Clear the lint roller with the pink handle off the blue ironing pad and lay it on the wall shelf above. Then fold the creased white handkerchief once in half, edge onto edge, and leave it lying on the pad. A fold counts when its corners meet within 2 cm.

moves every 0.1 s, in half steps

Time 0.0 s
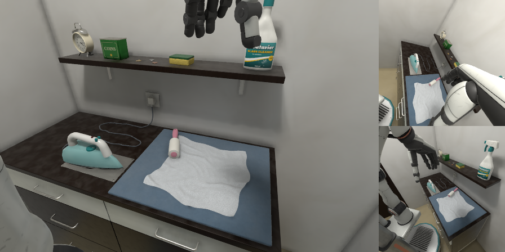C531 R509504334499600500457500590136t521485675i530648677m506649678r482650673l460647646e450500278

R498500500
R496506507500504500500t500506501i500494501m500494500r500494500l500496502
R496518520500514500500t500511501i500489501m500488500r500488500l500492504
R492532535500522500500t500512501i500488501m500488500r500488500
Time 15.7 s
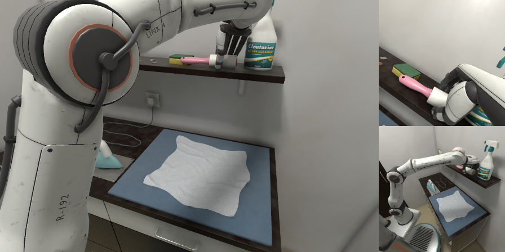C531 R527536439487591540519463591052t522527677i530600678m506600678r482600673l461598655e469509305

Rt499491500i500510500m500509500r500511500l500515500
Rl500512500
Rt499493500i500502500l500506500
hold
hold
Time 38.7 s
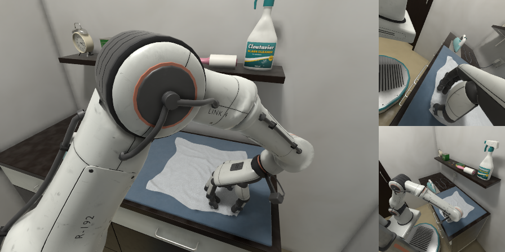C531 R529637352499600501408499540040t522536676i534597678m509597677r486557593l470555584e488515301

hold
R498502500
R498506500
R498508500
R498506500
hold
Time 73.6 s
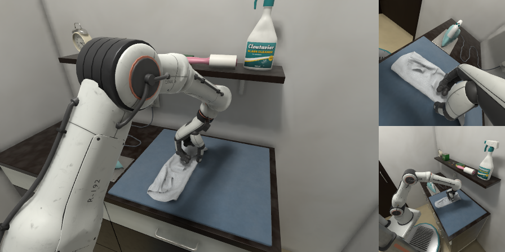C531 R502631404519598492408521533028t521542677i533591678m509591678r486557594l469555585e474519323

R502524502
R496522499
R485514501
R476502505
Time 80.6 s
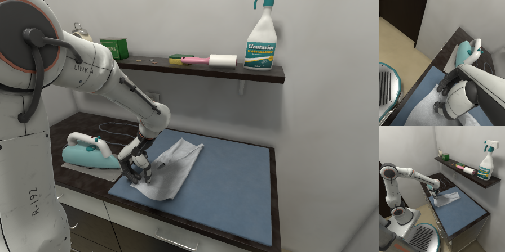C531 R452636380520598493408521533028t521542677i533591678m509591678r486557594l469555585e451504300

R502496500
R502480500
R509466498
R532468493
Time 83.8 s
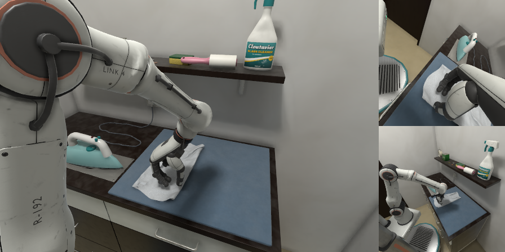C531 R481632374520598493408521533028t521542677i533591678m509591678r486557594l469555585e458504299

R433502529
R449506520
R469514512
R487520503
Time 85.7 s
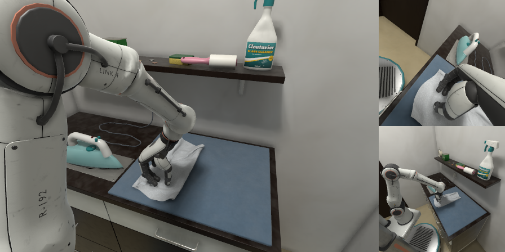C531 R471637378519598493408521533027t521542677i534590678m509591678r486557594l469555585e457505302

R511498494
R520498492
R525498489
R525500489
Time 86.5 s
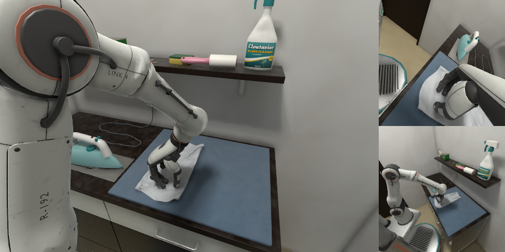C531 R480637375519598493408520533028t521542677i534591678m509591678r486557594l469555585e459505302

R513498495
hold
hold
R498500498
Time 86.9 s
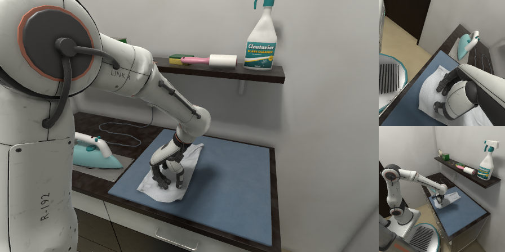C531 R482637374519598493408521533028t521542677i534591678m509591678r486557594l469555585e460505302

R498496500
R491480502
R479466510
R449474528
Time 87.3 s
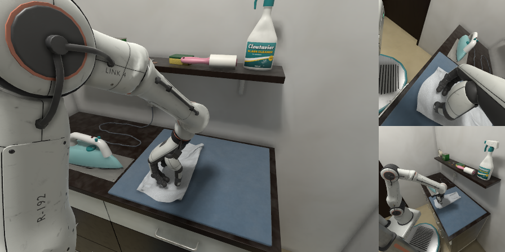C531 R480633375520598493408521533028t521542677i534591678m509591678r486557594l469555585e458504300

R421490544
R417500546
R430504538
R456512523
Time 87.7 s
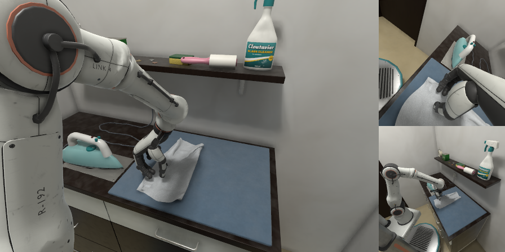C531 R466632383521598492408522533028t521542677i534591678m509591678r486557594l469555585e454505303

R479522510
R498522500
R507518495
R516508491
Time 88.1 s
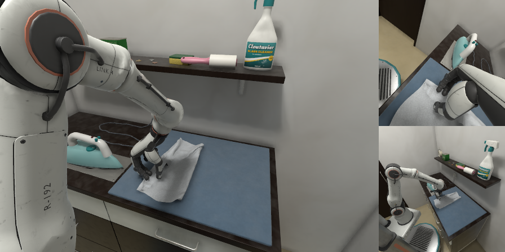C531 R462637385520598493408521533028t521542677i534591678m509591678r486557594l469555585e455506306

R522502490
R524500491i500501500
R524500491
R522500490
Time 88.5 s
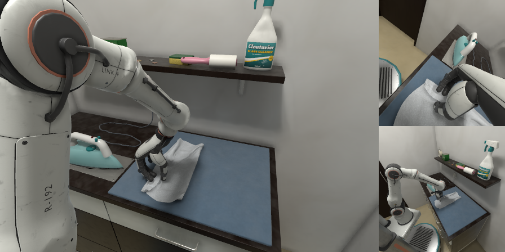C531 R466637384519598493408520533028t521542677i534591678m509591678r486557594l469555585e456506305

R523500489
R522500490
R520500492
R513500495
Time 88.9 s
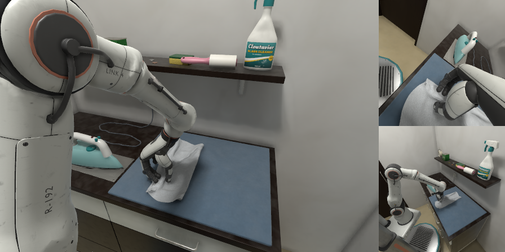C531 R472637382519598493408520533028t521542677i534591678m509591678r486557594l469555585e458506305

hold
hold
hold
R500482498
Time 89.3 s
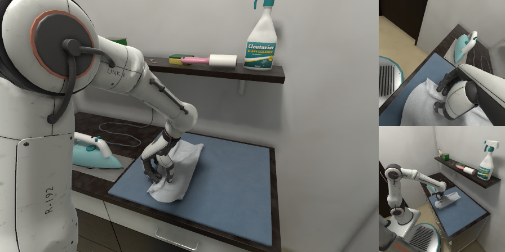C531 R473637382519598493408521533028t521542677i534591678m509591678r486557594l469555585e458506305

R503466497
R517464487
R534476477
R545490471
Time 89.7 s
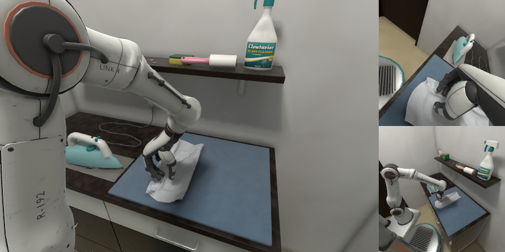C531 R476630379520598494408521533028t521542677i534591678m509591678r486557594l469555585e457504301

R545502471
R531514478
R515522489
R503526497
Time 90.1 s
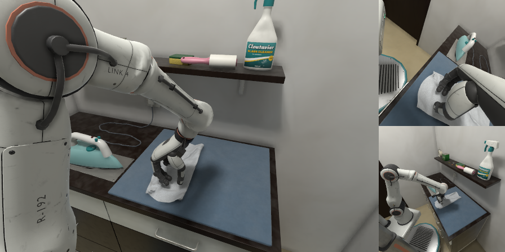C531 R483633375519598494408520533028t521542677i534591678m509591678r486557594l469555585e460505301

R500524498
R509514494
R521504490
R527498489
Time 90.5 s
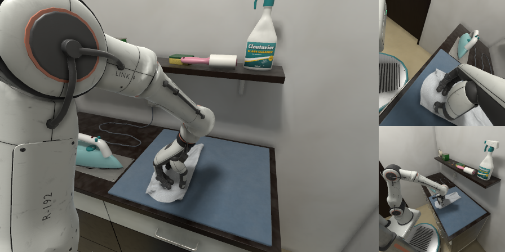C531 R486636374519598493408521533028t521542677i534591678m509591678r486557594l469555585e461506302

R524498491
R524498491
R524500491
R527500489
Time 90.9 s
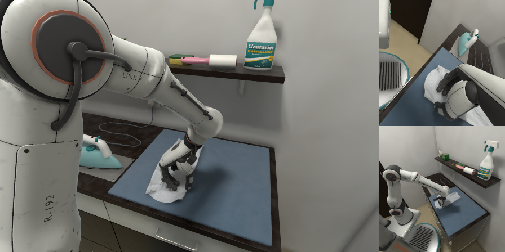C531 R491636372519598493408520533028t521542677i534591678m509591678r486557594l469555585e463506302

R525500489
R525498489
R524498491
R524498491
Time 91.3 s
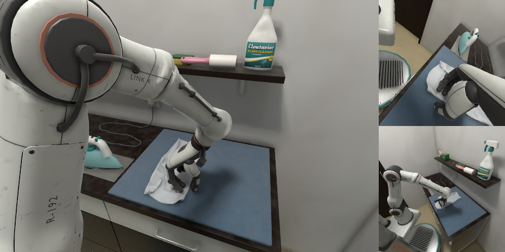C531 R497636370519598494408520533028t521542677i534591678m509591678r486557594l469555585e465507302

R525500489
R525500489
R524500491
R524498491
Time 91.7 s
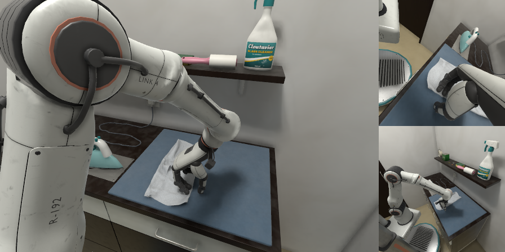C531 R503636368519598494408520533028t521542677i534591678m509591678r486557594l469555585e468507303

R521498490
R511498494
R505500497
hold
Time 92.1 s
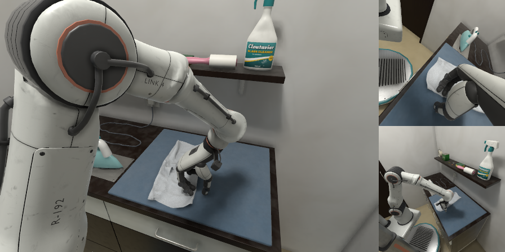C531 R506636367519598493408520533028t521542677i534591678m509591678r486557594l469555585e469508303

R498498500
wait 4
R498498500
hold
hold
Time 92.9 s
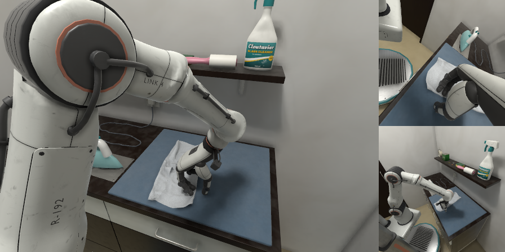C531 R506636367519598493408521533028t521542677i534591678m509591678r486557594l469555585e469508303

hold
R498480500
R494462501
R476462509
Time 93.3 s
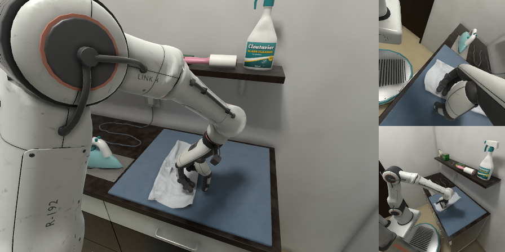C531 R505631367520598494408521533028t521542677i534591678m509591678r486557594l469555585e467507301

R453478517
R429490526
R413496535
R408500538
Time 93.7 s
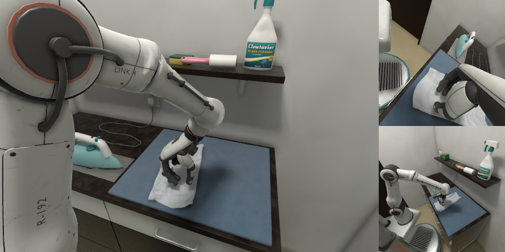C531 R492629372520598493408521533028t521542677i534591678m509591678r486557594l469555585e461505300

R409500536
R418502529
R433506525
R462514514
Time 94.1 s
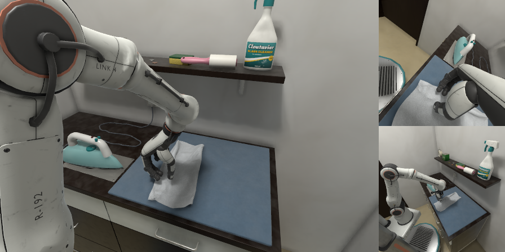C531 R473631380521598492408522533028t521542677i534591678m509591678r486557594l469555585e456504300

R485524505
R496528501
R502526498
R511516496
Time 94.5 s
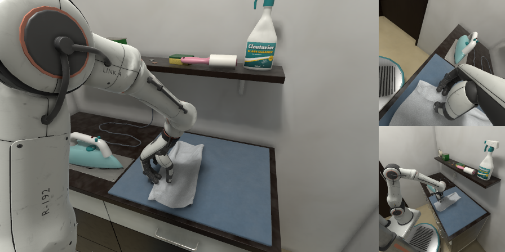C531 R472636380520598493408521533028t521542677i534591678m509591678r486557594l469555585e457505303

R522506494
R528498496
R528498494
R528498494
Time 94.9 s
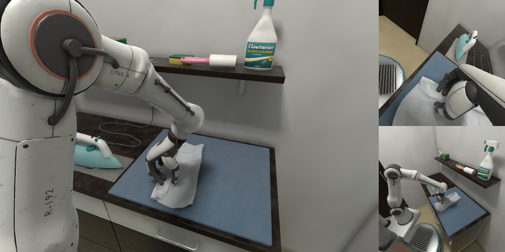C531 R478637379519598493408520533028t521542677i534591678m509591678r486557594l469555585e459506304

R528498494
R528498494
R526498493
R526498493
